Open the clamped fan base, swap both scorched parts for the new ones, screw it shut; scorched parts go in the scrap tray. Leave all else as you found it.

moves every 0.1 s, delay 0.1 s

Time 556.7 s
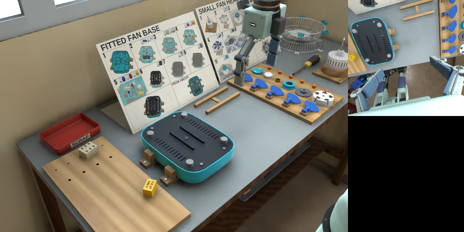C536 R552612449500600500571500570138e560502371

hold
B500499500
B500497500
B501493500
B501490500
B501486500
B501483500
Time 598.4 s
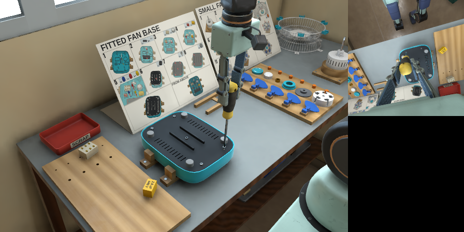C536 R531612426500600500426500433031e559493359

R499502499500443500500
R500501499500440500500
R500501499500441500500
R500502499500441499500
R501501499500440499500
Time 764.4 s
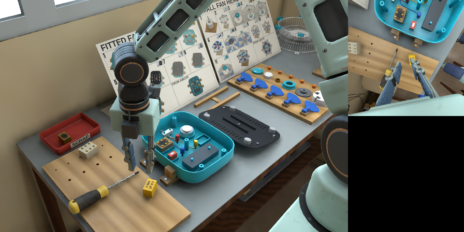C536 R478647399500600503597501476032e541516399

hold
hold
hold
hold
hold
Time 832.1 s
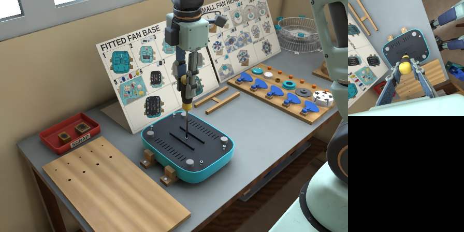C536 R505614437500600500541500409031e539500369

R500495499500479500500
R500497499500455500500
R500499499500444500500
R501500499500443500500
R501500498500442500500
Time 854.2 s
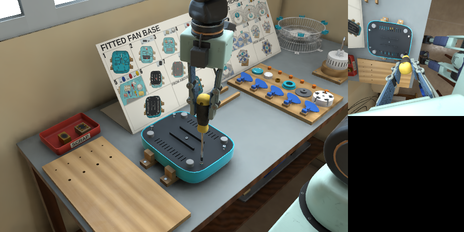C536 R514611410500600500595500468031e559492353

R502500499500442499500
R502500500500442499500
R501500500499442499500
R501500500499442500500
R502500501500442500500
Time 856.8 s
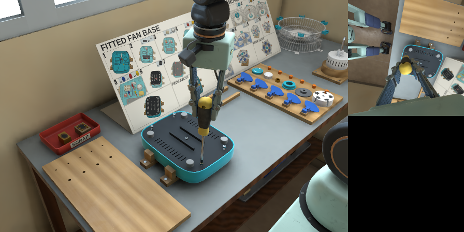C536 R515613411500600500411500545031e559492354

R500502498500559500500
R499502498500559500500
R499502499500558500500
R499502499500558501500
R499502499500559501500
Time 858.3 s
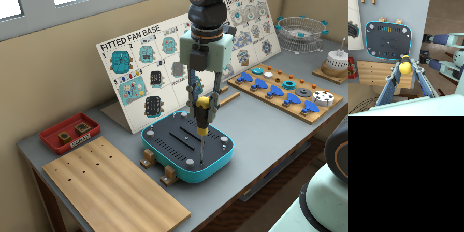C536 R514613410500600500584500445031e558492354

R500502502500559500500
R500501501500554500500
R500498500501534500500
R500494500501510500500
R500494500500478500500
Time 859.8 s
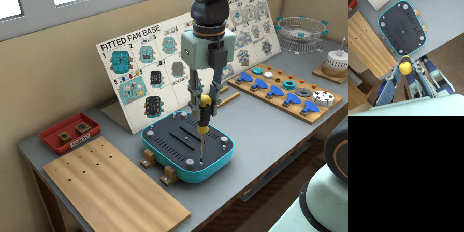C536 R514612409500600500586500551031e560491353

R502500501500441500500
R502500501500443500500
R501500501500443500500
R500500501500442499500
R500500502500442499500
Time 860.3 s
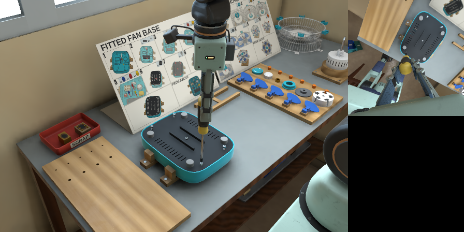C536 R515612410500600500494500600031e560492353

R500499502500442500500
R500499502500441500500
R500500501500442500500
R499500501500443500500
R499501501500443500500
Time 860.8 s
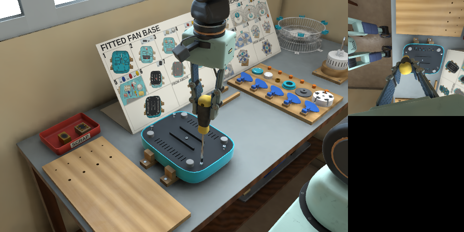C536 R515612411500600500409500541031e560492354

R499502501500446500500
R499504501500466500500
R500506500500487500500
hold
hold
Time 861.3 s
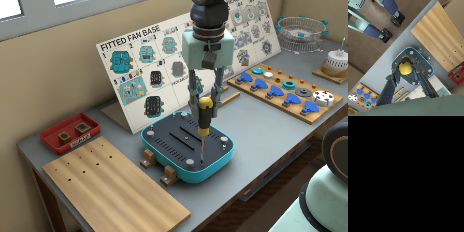C536 R515613411500600500402500480031e559492355

R500502500500525500500
R501502500500549500500
R501502499500558500500
R501502498500558500500
R500502498500559500500
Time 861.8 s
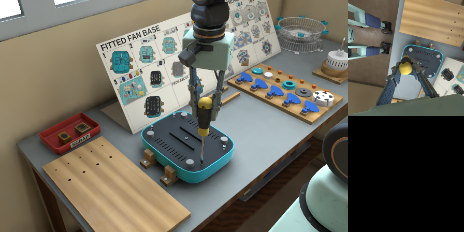C536 R515613411500600500415500553031e559492355

R500502498500560501500
R500502498500560501500
R499502499500559501500
R499502499500560500500
R498502499500560500500
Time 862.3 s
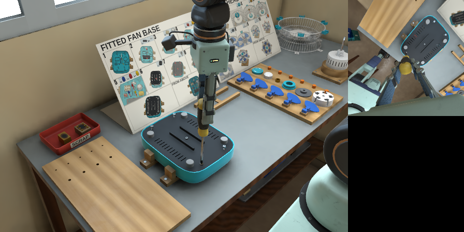C536 R515613410500600500497500600031e559492354

R499502499500560501500
R499502500500559501500
R498502500500559501500
R498502500500559500500
R498502501500558501500
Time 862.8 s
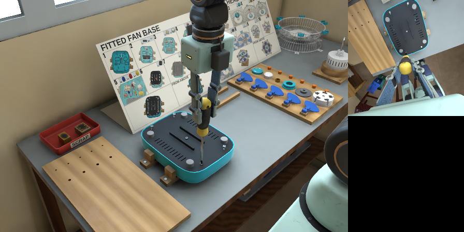C536 R514613409500600499588500548031e558492354

R499502501500558501500
R499502501501559500500
R499502501501560500500
R499502502500559500500
R500502502500559501500
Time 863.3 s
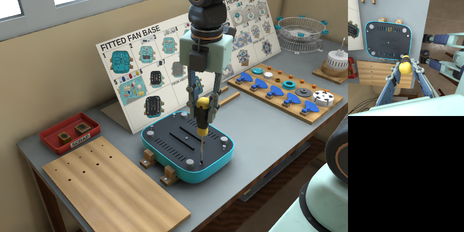C536 R514614410500600500584500446031e558492354

R500502501501559500500
R500501501501556500500
R500498501500535500500
R500494501500510500500
R500494499501478500500
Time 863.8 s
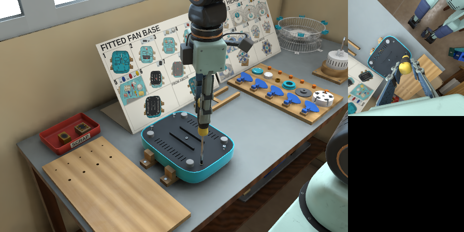C536 R514613411500600500515500401031e557492354

R500497498500455500500
R500500499500445500500
R500500499500443500500
R501500498500442499500
R501500498500443499500
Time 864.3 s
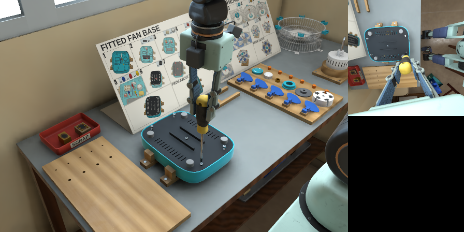C536 R514612410499600500586500448031e559492353

R501500499500442500500
R502500500500442500500
R502500500500442500500
R501499500500442499500
R501499500500441499500
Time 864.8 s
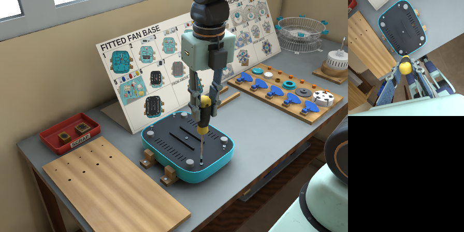C536 R515612409500600500579500561031e559492353

R502500501500443499500
R502500501500443500500
R501500501500442500500
R500500502500441500500
R500500502500441499500
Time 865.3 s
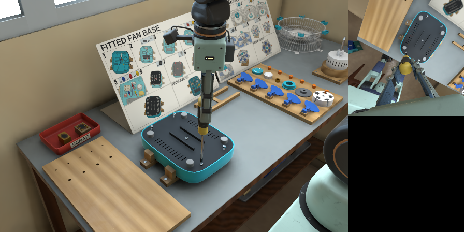C536 R515612410500600500495500600031e560492353

R500500502500441499500
R500499501500441500500
R500499501500442500500
R499500501500442500500
R499501501500442500500
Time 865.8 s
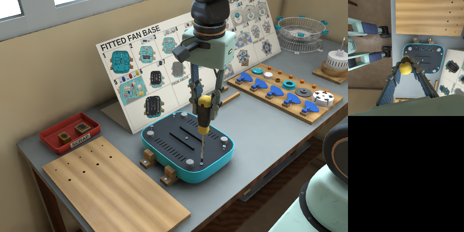C536 R515612411500600500409500542031e560492354

R499502501500446500500
R499504501500466500500
R499506500
R500505500500498500500
hold
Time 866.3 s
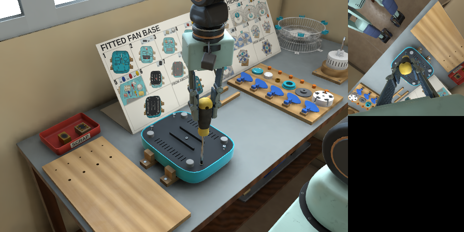C536 R515614411500600500402500480031e559492355

hold
R501502500500525500500
R502502499500550500500
R502502498500559500500
R501502498500560500500
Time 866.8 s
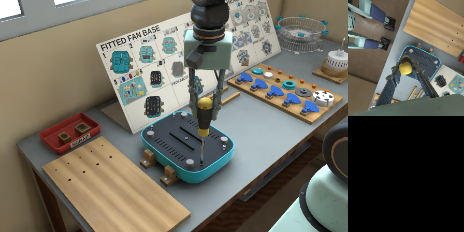C536 R515614411500600500406500535031e559492355

R500502498500561500500
R500502498500560500500
R500502498500561501500
R500502499500556501500
R499502499500535500500
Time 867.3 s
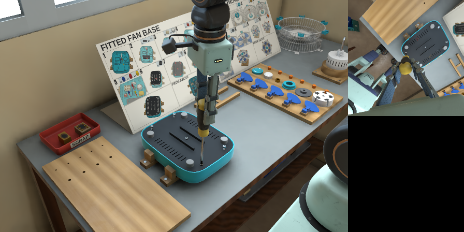C536 R515614410500600500479500598031e559492354

R499502500500513500500
hold
R500502500500501501500
hold
R500502500500505501500
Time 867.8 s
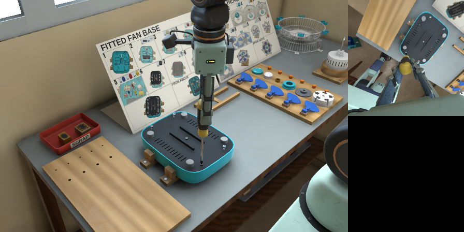C536 R515614410500600500499500600031e559492354

R499502500500524501500
R499502500500542501500
R499502500500532500500
R499502500500513500500
hold
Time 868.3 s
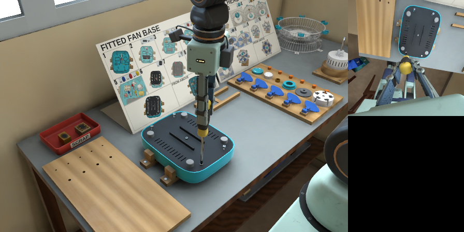C536 R515614410501600500540500592031e558492354

hold
R500502500500514501500
R500502500500524501500
R499502500500519501500
hold
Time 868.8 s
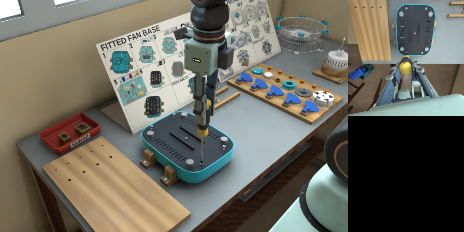C536 R515614409500600500557500582031e558492354

hold
hold
R500501500500497500500
R500499500500493500500
R500496500500494500500
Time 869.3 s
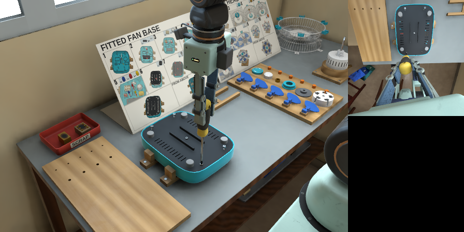C536 R515614409500600500554500584031e558492354

R500492500500496501500
R500487501500491500500
R499485505500482500500
R494489521500471500500
R488495537500463500500
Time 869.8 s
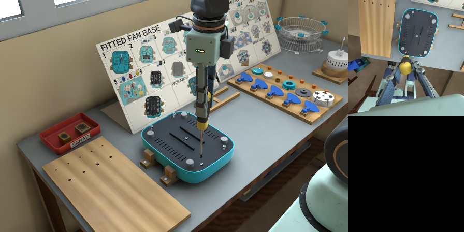C536 R514608411500600500535500594031e560491352

R484499547500458499500
R484501548501457500500
R484500548501457501500
R484500548501457501500
R484500549501456500500
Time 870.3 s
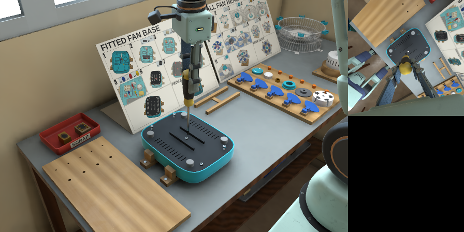C536 R506608437500600499458501591031e549497369

R484500548501457500500
R484500548501457501500
R485500544501460501500
R490502531501468501500
R494503517501478501500
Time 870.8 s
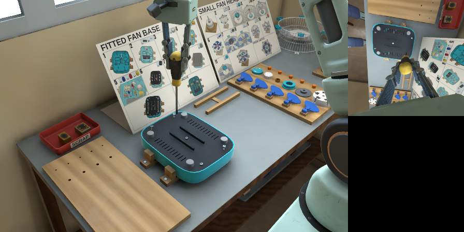C536 R499608461501600499407501536031e542508389

R498503507501489500500
R499503502
hold
R500501499
hold
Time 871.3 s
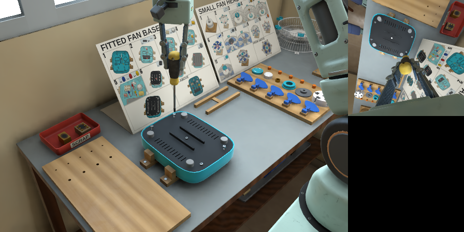C536 R498610464501600500403501522031e541512394

hold
R500500500
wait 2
R500501500
R500503500
R500506500e496501499
R500507500
R499505500
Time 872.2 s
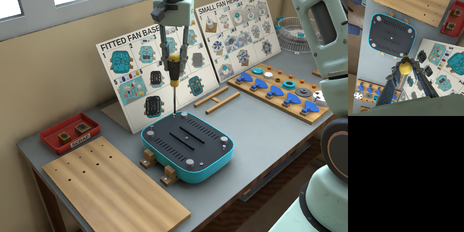C536 R497612464500600500403500523031e540512393

R500503500500499500500
hold
R500503500500500500500
R500503500500504500500
R501503499500524500500
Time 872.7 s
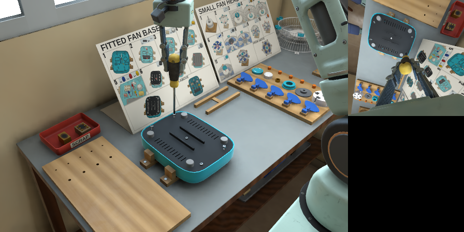C536 R498612464500600500403500523031e540512394

R501502499500546500500
R500502498500557500500
R500502498500559500500
R499502498500559500500
R499502498500558500500
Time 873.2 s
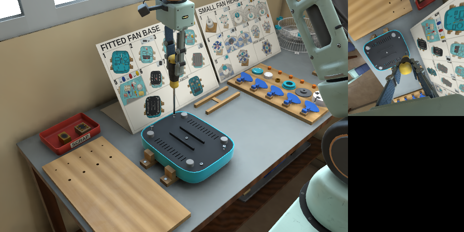C536 R498612463500600500466500594031e536512390

R498502498500558500500
R499502498500559500500
R498502499499559500500e485504493
R498502499499558500500
R498502499500558500500
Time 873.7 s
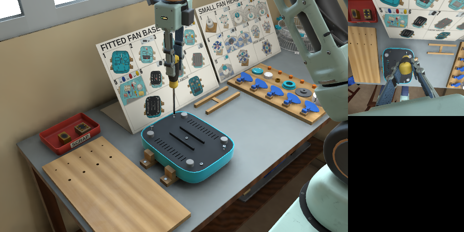C536 R497612463500600500559500581031e530512387

R498502499500558500500
R499502500500558500500
R498502501499559500500
R499502501500559500500
R499503501500559499500e483509493
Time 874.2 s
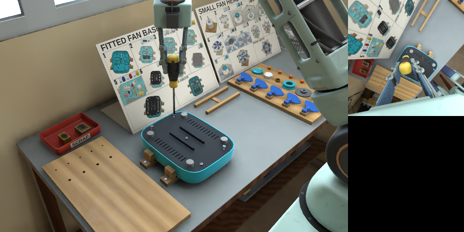C536 R497612463499600500599501486031e524514384

R499503501500558499500
R499503501500558499500
R500503501500558499500
R501503501500558499500
R501503501500559499500e483511494
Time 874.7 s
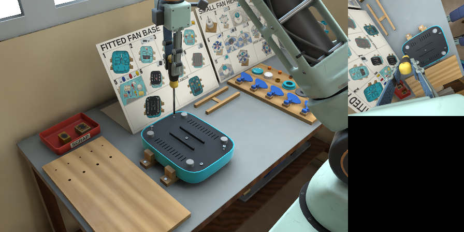C536 R496612464499600500523500403031e515519381

R501502500500553499500
R501499500500535499500
R500495499500508499500
R500495499500478499500
R499497499500454500500
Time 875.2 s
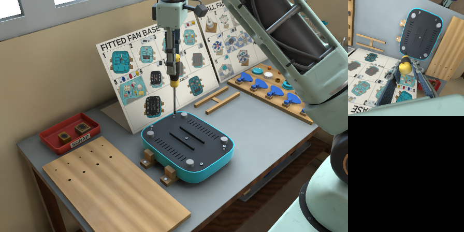C536 R496611464500600501478501402031e511521379

R499499499499444500500
R500499498499442500500e512493505
R499499498500443501500
R500500498500442501500
R501499499500442500500
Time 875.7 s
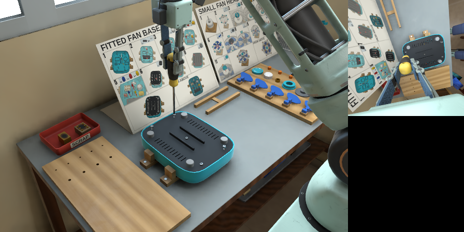C536 R496611463500600500573500432031e518517381

R501499499500442500500
R501499499500443500500
R502500499500442500500
R502500500500441500500
R502499500500442500500e510497505
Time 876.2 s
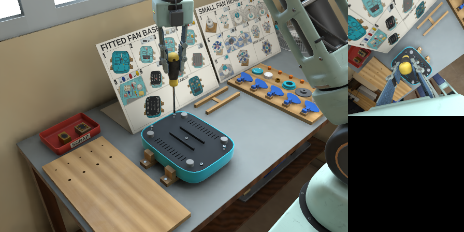C536 R497610463500600500594500533031e526513384

R501499500500442500500
R501500500500442500500
R502500501500441500500
R502500502500442500500
R501499502500442500500
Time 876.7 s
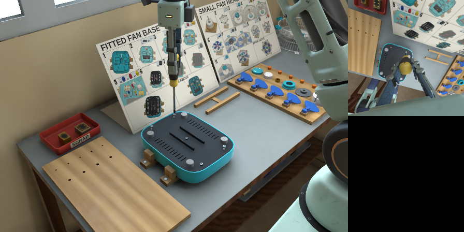C536 R498610463500600500515500599031e532512387

R500499502500442500500
R500499502500442500500
R500500502500443500500
R499501501500442500500
R499502501500446500500e507500505
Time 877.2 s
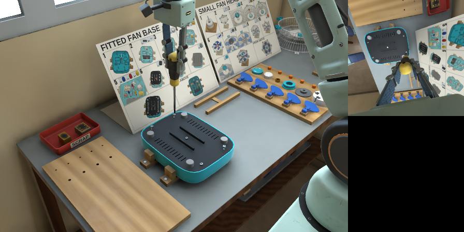C536 R498611464501600500414501550031e540512392

R499504501500466501500
R500506500500488501500
hold
hold
R499501500
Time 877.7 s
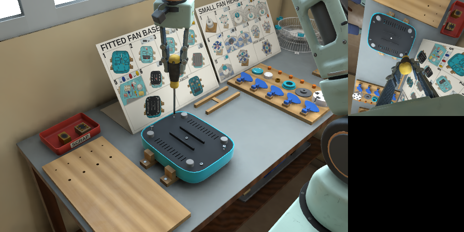C536 R498612464500600500402500522031e541512393

hold
R500501500500504500500
R500502499500524500500
R501502499500546500500
R500502498500557500500
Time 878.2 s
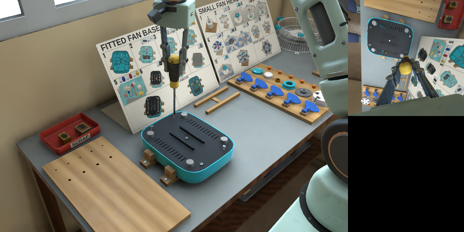C536 R498612464500600500415500553031e539512392

R500502498500559500500
R499502498500558500500
R499502499499559500500
R499502499499560500500
R499503498500559500500e485503492
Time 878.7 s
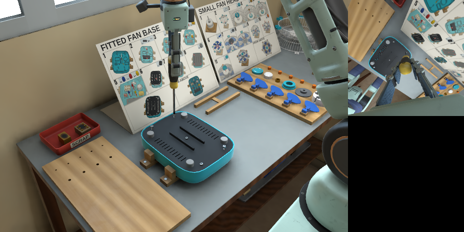C536 R498612463500600500497500600031e534512389

R499503498500558500500
R498503499500559500500
R498503500500558500500
R498503500500558500500
R499503500500559500500
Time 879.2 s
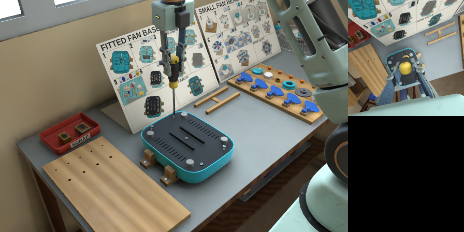C536 R497612463500600500587500549031e527513386

R499503501500559500500e484507494
R499503501500560500500
R499503501500559500500
R499503501500558500500
R500503501500559500500
